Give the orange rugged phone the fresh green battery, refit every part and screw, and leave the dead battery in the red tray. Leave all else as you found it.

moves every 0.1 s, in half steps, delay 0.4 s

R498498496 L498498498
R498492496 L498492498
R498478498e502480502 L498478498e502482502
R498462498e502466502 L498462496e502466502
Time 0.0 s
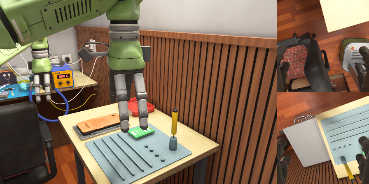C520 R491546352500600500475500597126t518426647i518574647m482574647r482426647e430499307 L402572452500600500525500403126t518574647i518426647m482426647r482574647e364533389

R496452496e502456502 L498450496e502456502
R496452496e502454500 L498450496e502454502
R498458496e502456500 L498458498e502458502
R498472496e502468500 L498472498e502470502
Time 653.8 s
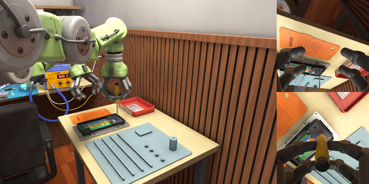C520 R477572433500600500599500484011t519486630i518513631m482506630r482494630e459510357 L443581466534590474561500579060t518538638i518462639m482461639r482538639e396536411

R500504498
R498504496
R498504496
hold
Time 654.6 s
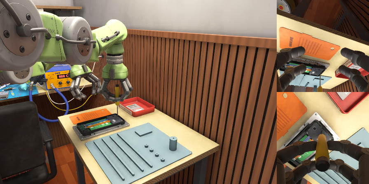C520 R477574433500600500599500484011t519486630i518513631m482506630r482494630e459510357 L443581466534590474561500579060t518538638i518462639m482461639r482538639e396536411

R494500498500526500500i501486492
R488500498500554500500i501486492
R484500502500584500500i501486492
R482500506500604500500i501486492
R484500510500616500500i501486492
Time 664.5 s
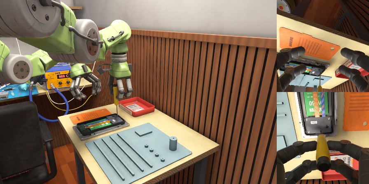C520 R481574441500600500460500592011t519486630i518513631m482506630r482494630e462511366 L443581466534590474561500579060t518538638i518462639m482461639r482538639e396536411

R500494498500498500500i502486492
R500492500500488500500i502486492
R498490500500490500500i502486492
R498492500500472500500i502486492
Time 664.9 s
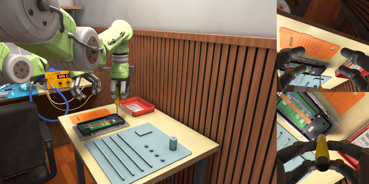C520 R482574438500600500521500598011t519486630i518513631m482506630r482494630e462515363 L443581466534590474561500579060t518538638i518462639m482461639r482538639e396536411

R498496504502446500500i502486492
R494498510502418500500i502486492
R490498514500396500500i502486492
R488496514500386500500i502486492
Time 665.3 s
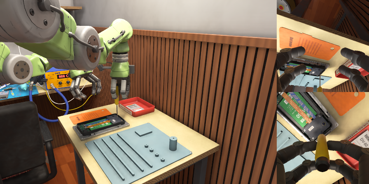C520 R482573438500600499513501599011t519486630i518513631m482506630r482494630e462514363 L444581466534590474561500579060t518538638i518462639m482461639r482538639e396536411

R484496510500386500500i502486492
R482496504500386500500i502486492
R482496502502384500500i502486492
R480498495502384500500i502486492
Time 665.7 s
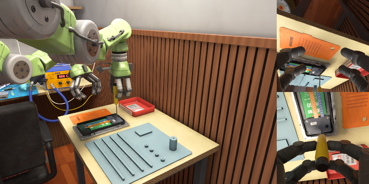C520 R481573441500600499450500587011t519486630i518513631m482506630r482494630e462511365 L443581466534590474561500579060t518538638i518462639m482461639r482538639e396536411

R480498491500386500500i502486492
R480496487500386500500i502486492
R484498486500384500500i502486492
R486498482500384500500i502486492
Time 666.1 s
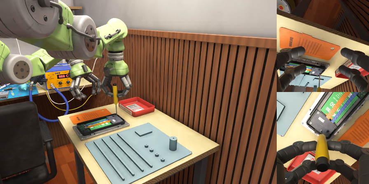C520 R477573443500600500402500520011t519486630i518513631m482506630r482494630e461509367 L443581466534590474561500579060t518538638i518462639m482461639r482538639e396536411

R489498480500384500500i502486492
R493498478500384500500i502486492
R497498478500386500500i502486492
R503498478500386500500i502486493
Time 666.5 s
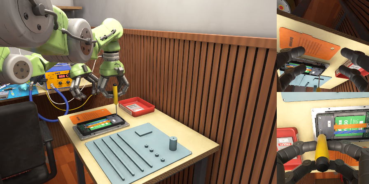C520 R473573441500600500420500440011t519486630i518513631m482506630r482494630e458511365 L443581466534590474561500579060t518538638i518462639m482461639r482538639e396536411

R507498478500384500500i502486493
R511498480500384500500i502486492
R512498482500384500500i502486492
R516496486500384500500i502486492e508482494 Le502500502
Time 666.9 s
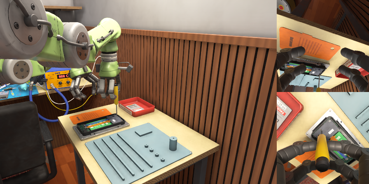C520 R472572436500600500502500400011t519486630i518513631m482506630r482494630e457513360 L443581466534590474561500579060t518538638i518462639m482461639r482538639e396536411

R516496488500388500500i502486492e508478498 Le502502502
R514498492500406500500i502486492
R510498494500428500500i502486492
R508496496500460500500i502486492
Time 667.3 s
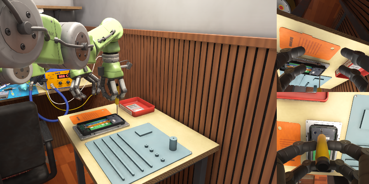C520 R474572434500600500569500428011t519486630i518513631m482506630r482494630e458512358 L443581466534590474561500579060t518538638i518462639m482461639r482538639e396536411

Ri502486492
R500498498i502486492
Ri502486492
Ri502486492
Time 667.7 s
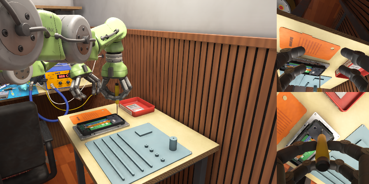C520 R477572433500600500598500482011t519486630i518513631m482506630r482494630e459509357 L444581466534590474561500579060t518538638i518462639m482461639r482538639e396537411

Ri502486492
Ri502486492
Ri502486492
Ri502486492
Ri502486492
Ri502486492
R500502498i502486492
R500504498i502486492
R500504498i502486492
R500504498i502486492
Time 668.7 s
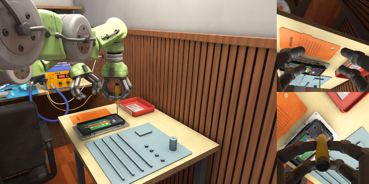C520 R477572433500600500599500484011t519486630i518513631m482506630r482494630e459509357 L443581466534590474561500579060t518538638i518462639m482461639r482538639e396537411

R500504496i502486492
R500504496i502486492
Ri502486492
Ri502486492
